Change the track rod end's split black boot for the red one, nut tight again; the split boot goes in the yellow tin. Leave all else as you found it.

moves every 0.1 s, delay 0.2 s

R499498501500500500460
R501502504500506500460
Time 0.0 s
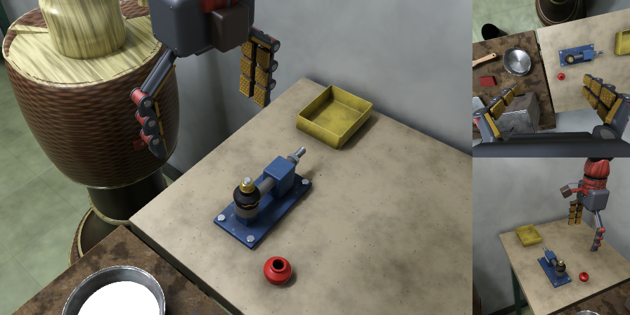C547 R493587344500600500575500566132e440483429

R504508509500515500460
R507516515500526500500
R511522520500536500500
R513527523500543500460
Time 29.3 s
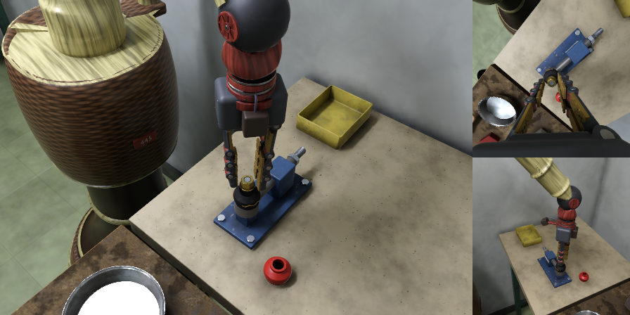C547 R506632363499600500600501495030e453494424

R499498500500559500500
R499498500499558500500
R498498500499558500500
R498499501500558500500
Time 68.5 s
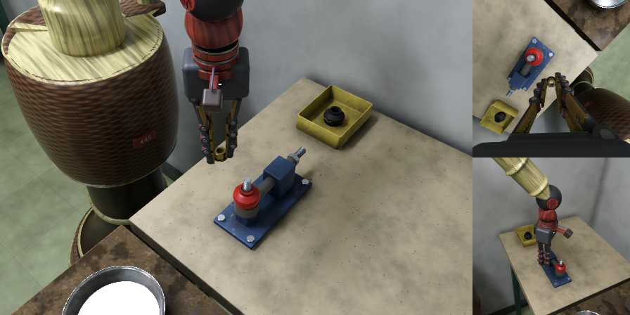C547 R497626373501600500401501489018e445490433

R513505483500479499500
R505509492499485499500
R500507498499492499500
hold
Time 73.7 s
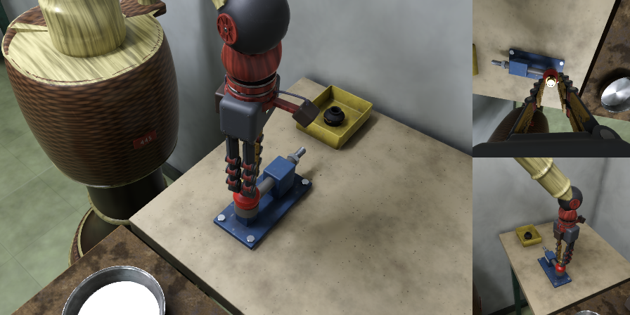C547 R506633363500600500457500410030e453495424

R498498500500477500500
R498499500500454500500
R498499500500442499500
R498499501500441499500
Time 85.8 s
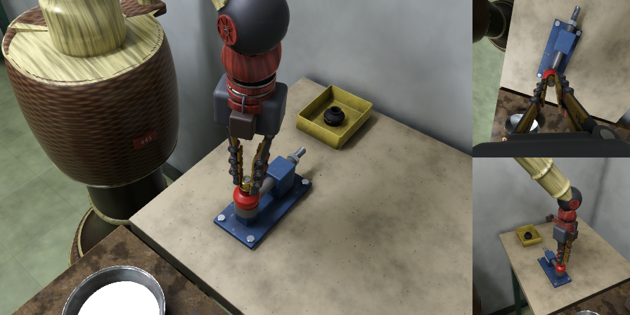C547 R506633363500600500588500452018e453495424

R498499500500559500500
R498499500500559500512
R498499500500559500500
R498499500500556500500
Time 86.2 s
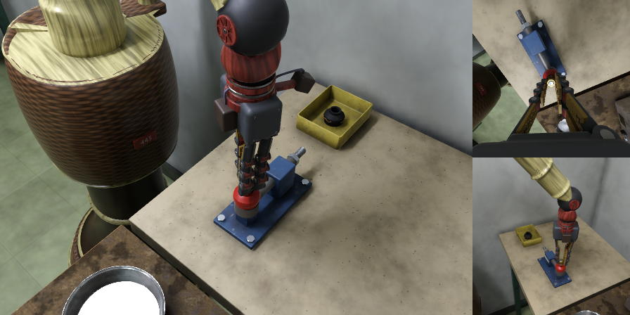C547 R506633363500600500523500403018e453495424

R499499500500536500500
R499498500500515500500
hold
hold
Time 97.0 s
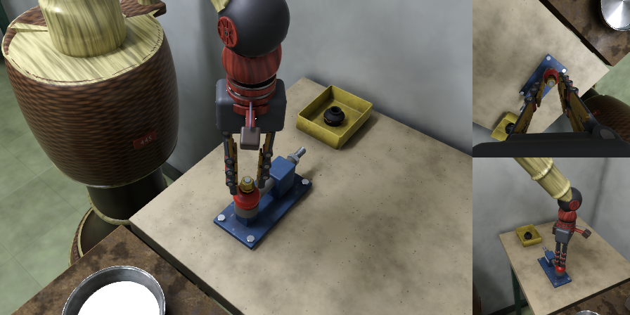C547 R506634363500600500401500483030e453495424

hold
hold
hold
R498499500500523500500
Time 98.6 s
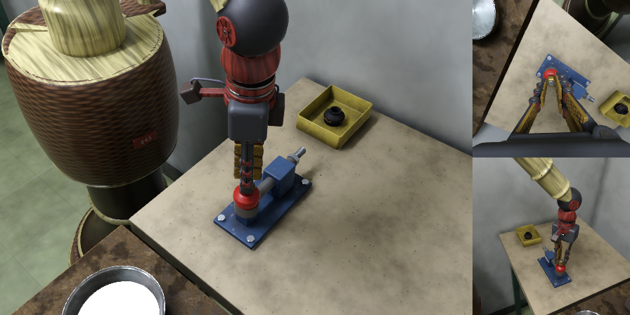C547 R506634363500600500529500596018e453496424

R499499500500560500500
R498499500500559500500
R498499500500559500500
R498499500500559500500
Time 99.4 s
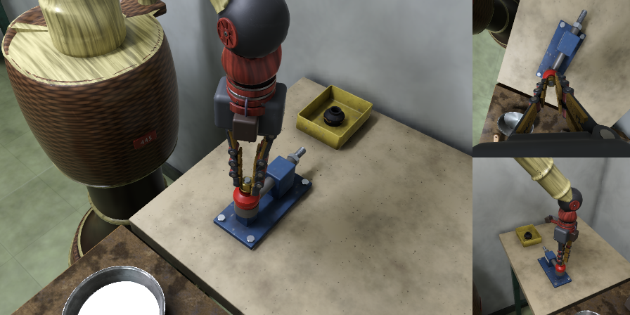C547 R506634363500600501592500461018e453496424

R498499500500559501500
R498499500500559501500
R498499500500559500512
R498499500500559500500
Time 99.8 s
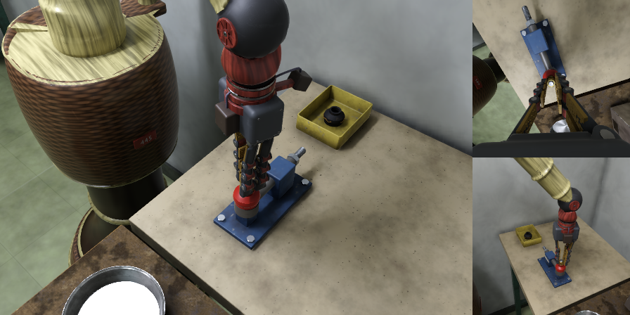C547 R506634363500600500533500406018e453496424

R498499500500555501500
R498499500500536501500
R499498500500515500500
hold
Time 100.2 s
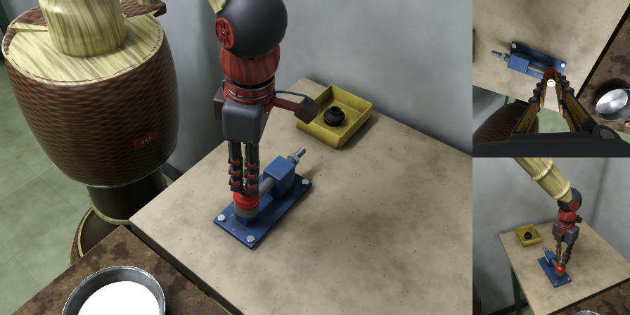C547 R506634363500600500456500410024e453496423

R499498501
hold
hold
hold
R499498500500477500500
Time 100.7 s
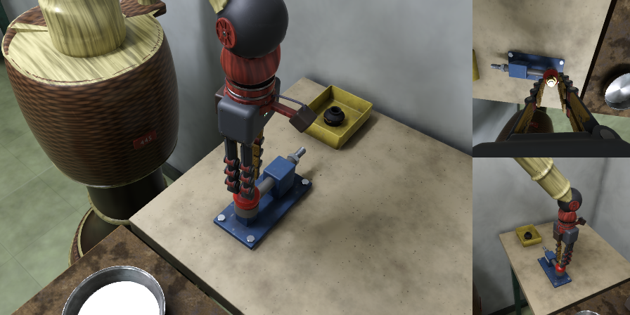C547 R506634363500600500451500413030e453495424

R499498500500454500500
R499499500500443500500
R498499500500442499500
R498499500500442499500
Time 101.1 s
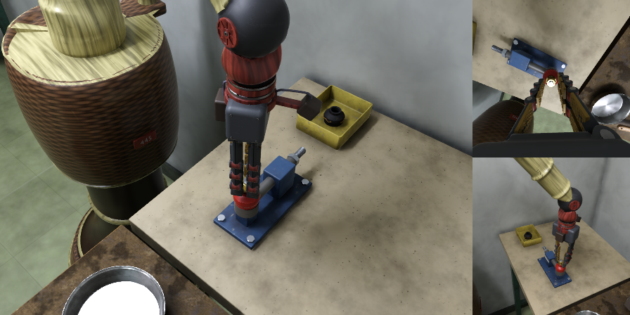C547 R506634363500600500500500400030e454496424

R498498500500442500500
R498498501500442500500
R499498501500442500500
R499498500500442500500
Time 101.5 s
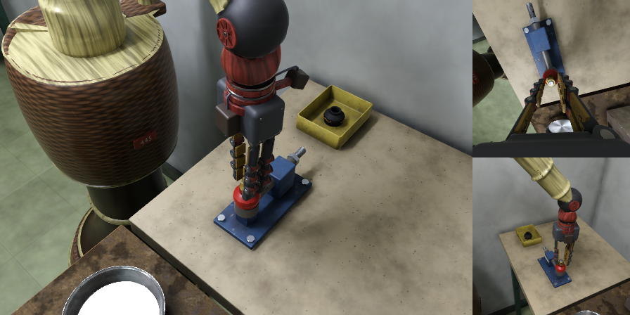C547 R506634363500600500573500432030e453496424

R499499500500442500500
R499499500500442500500
R498499500500442500500
R498498500500442500500
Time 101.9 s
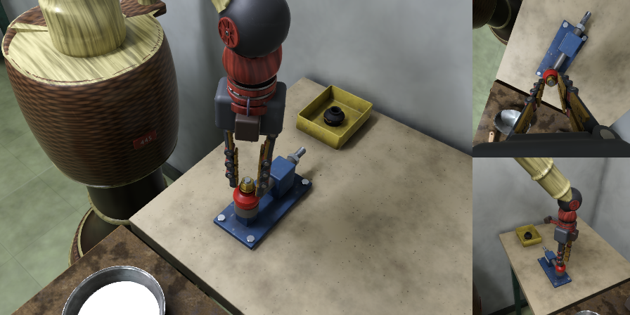C547 R506634363499600500600501507030e454496424

R498498500501442499500
R499498501501442500500
R499499500500442500500
R499499500500442500500
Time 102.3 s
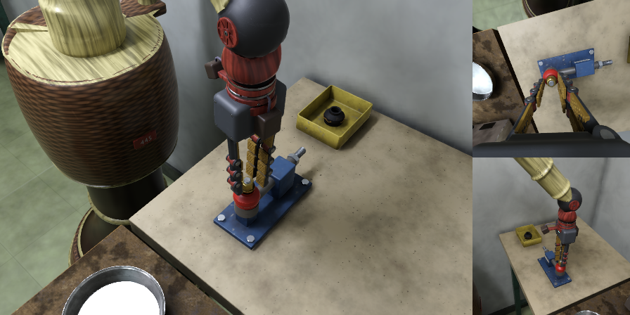C547 R506634363500600500562500578030e454496424

R499498500500442499500
R499498500500442499500
R498498500500442499500
R498499501500441500500
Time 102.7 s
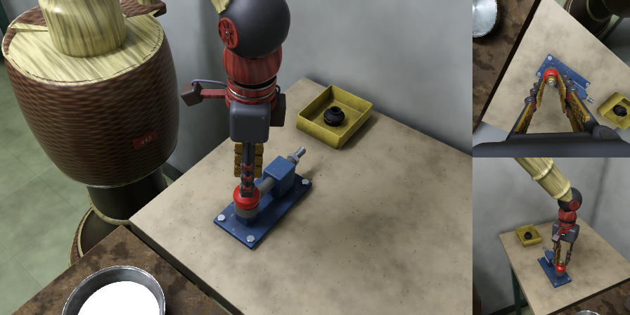C547 R506634363500600500485500599030e453495424

R498499501500441500500
R499499500500442500500
R499498500500442499500
R499498500500442499500
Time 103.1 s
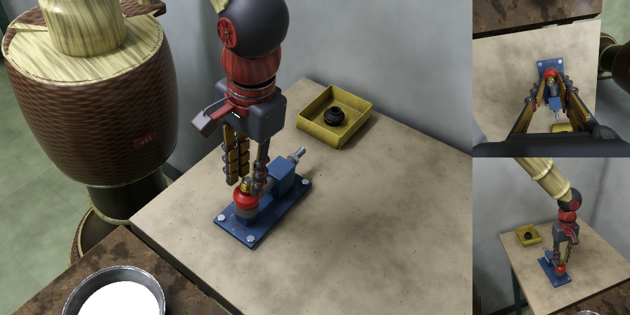C547 R506634363500600500417500556030e454496424

R498498501500445500478
R498499500500457500500
R499499500500472500500
R499498500500487499500
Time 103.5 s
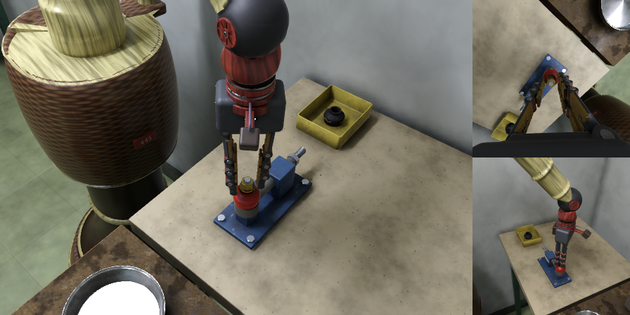C547 R506634363500600500401500485030e454496424

hold
R498498500500499500500
hold
hold
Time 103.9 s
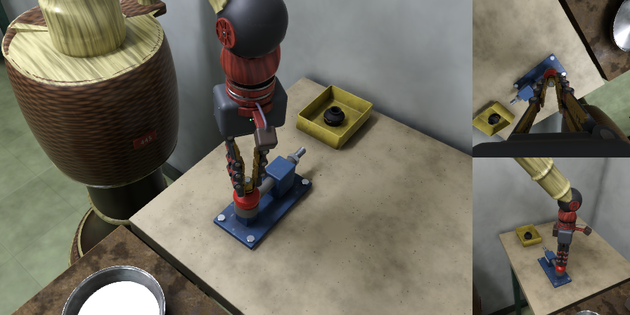C547 R506634363500600500404500473019e453495424

hold
R498499501500523500500
R498499501500545500500
R499499501500556500500
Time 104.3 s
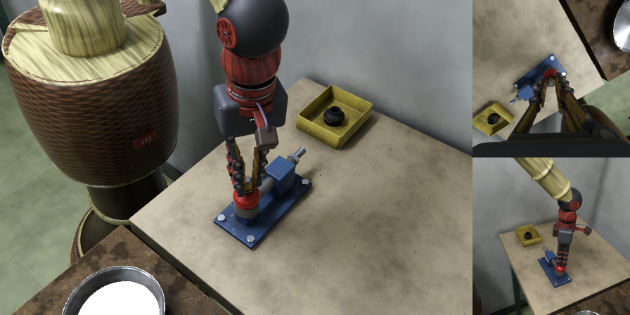C547 R506634363500600500401500483018e453495424

R499499501500556500500
R499499501500556500500
R499499500500556500500
R499499500500556500500
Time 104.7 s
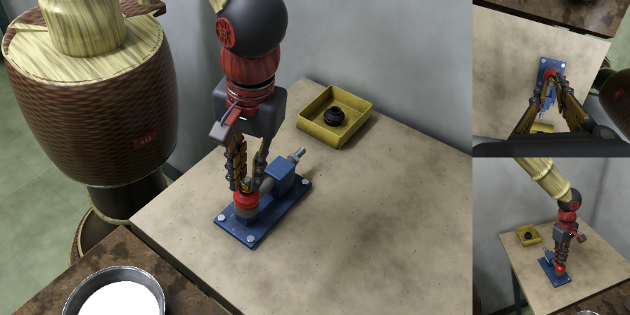C547 R506634363500600500419500558018e453495424

R499499500500557501500
R499499500500557501500
R499499500500556500500
R499499500500556500500
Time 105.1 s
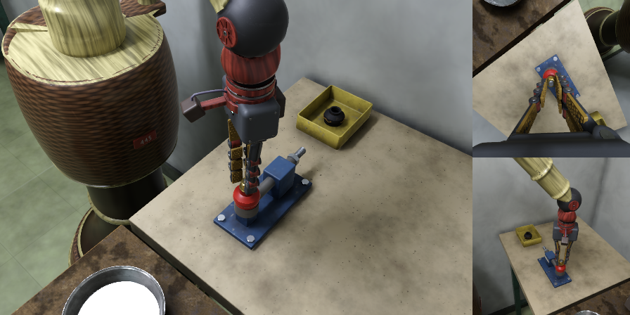C547 R506634363499600500485500599018e454496424

R499499500500557500500
R499499500500557500500
R499499500500556500500
R499499500500556500500
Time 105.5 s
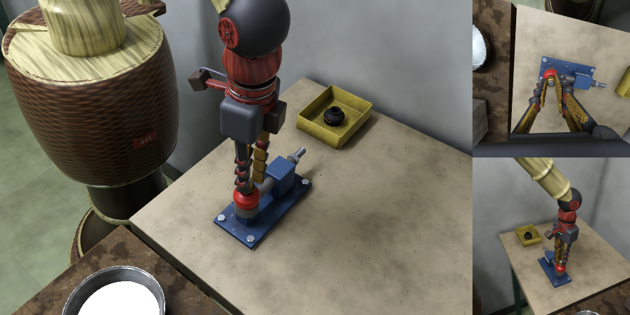C547 R506634363499600500561500579018e454496423

R499499500500556500500
R499499500500557500500
R498499500500557500500
R498499500500556500500
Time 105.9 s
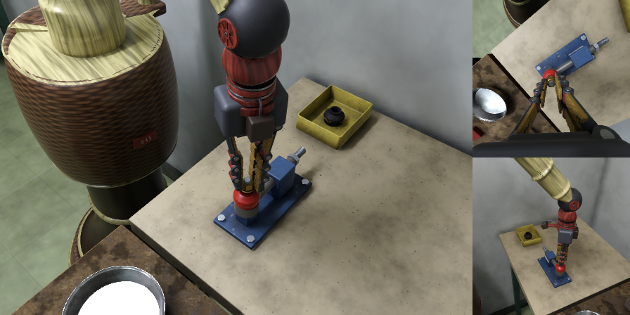C547 R506634363500600500599500512018e454496423

R498499500500556500500
R498499500500557501500
R498499500500555501500
R498499500500546500500
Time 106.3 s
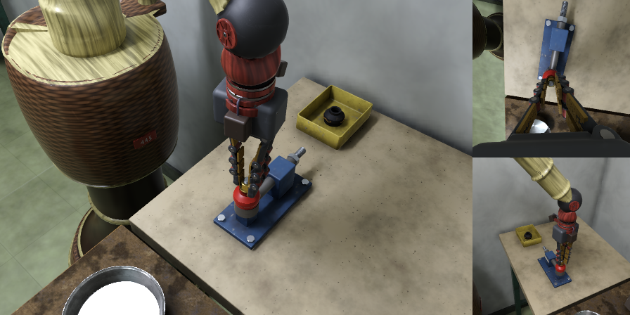C547 R506634363500600500578500437018e454496423

R498499500500535500500
R498499500500527500500
R498499500500522500500
R498499500500518501500
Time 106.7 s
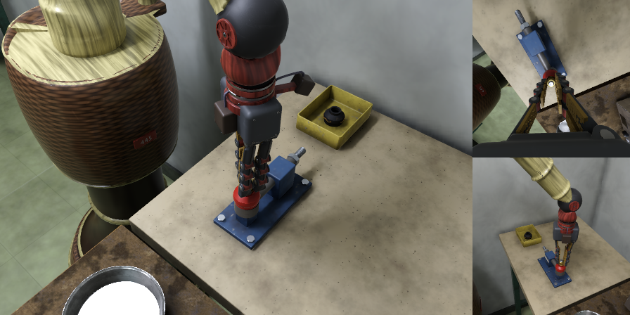C547 R506634363500600500534500406018e453496423

R498499500500515501500
R498499500500513500500
R498498500500512500500
R498498500500512500500
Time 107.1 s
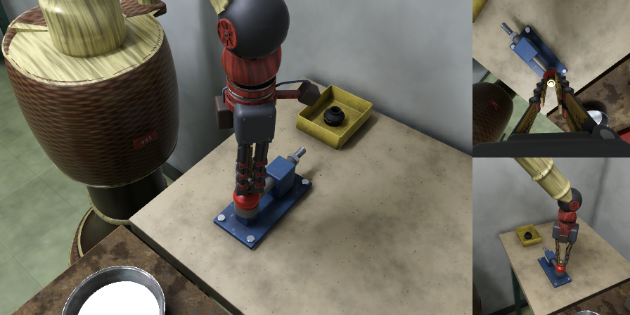C547 R506634363500600500512500401018e454496423

R498498500500511500500
R498498500500509500500
R498498500500506500500
R498498500500504500500
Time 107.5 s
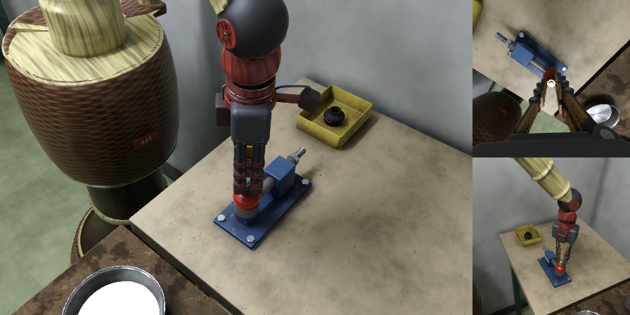C547 R506634363500600500498500400018e453495423

R498498500500504500500
R498498500500504500500
R498498500500504500500
R498498500500504500500
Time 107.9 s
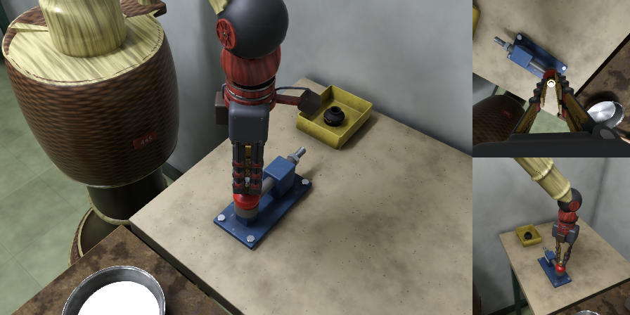C547 R506634363500600500492500400018e453495423

R498498500500505500500
R499498500500499500500
hold
hold
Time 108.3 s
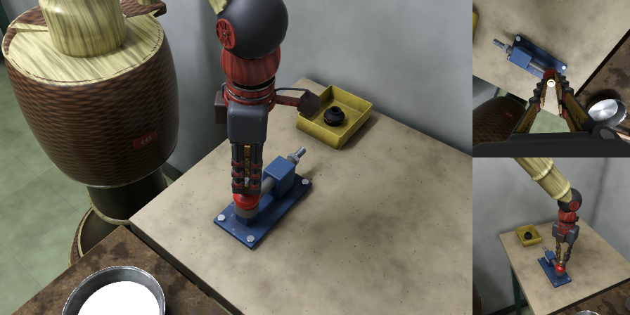C547 R506634363500600500490500400018e453495423

hold
hold
R499498500500500500522
hold
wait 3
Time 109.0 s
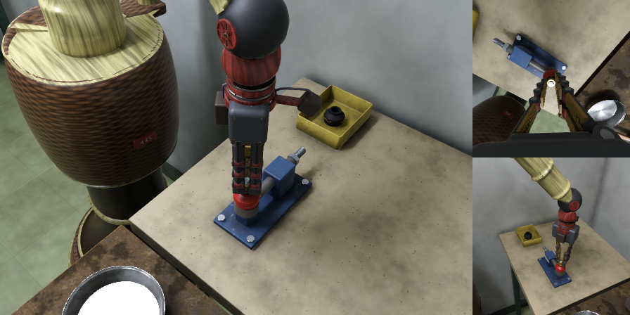C547 R506634363500600500491500400019e454496423

R498499501
hold
hold
R498494500
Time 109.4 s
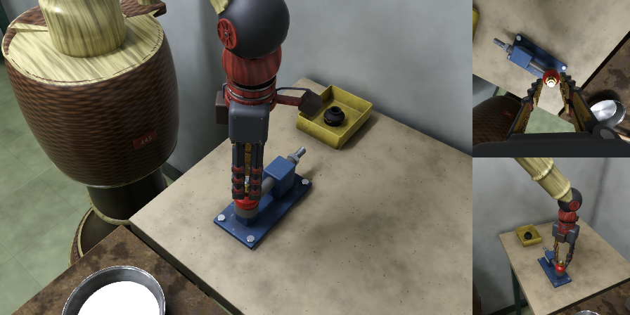C547 R506634363500600500491500400040e454496423

R498484500
R499471500500500499540
R499459500500500499540
R498453500500500500540
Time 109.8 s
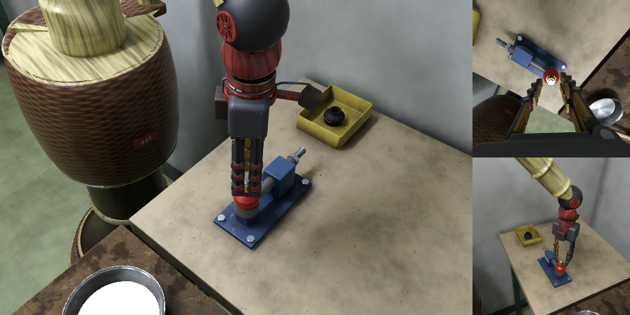C547 R506629363500600500491500400040e451493426

R498456500500500500540
R499463500500500500540
R500472500501500501540
R499480500501500501535
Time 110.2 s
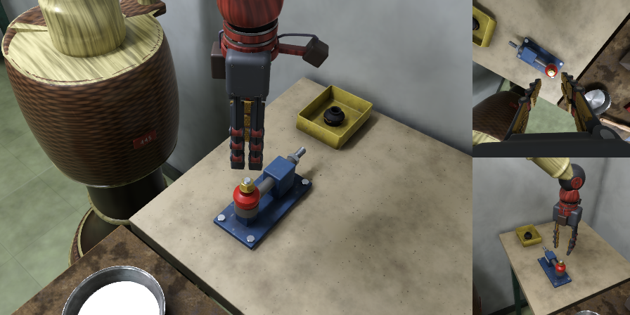C547 R506612363501600500491500400055e446488432

R499490500
hold
hold
hold
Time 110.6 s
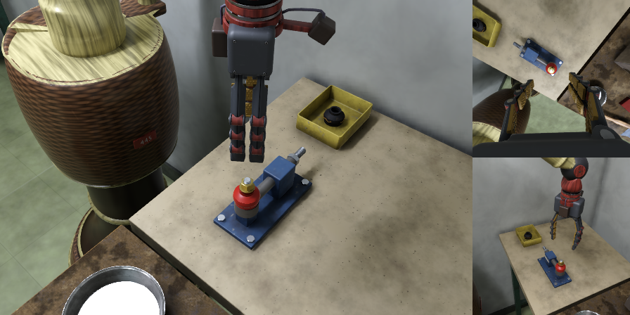C547 R506607363500600500491500400089e445487433

hold
hold
hold
hold
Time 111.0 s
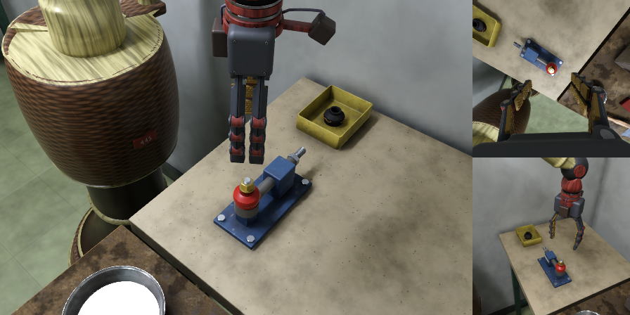C547 R506607363500600501491501400090e445487433

hold
hold
hold
hold
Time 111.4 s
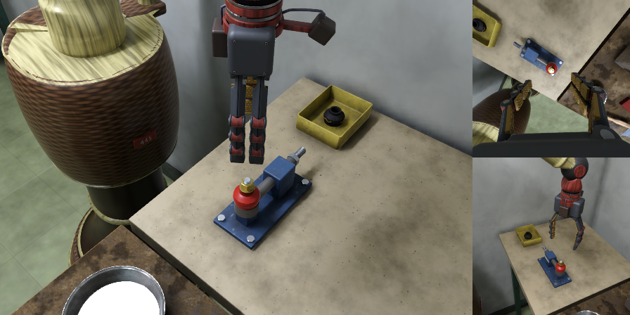C547 R506607363500600501491501400090e445487433

done
